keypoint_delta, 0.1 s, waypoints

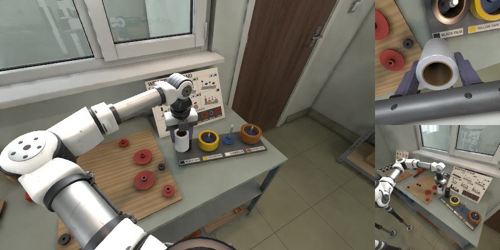R -23 473 446, 1 100 0, 96 -1 26, 57. Base. Camera 659, 0 67 74, 100 0 0

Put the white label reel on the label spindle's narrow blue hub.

R574482518508501502494500507 B500500500
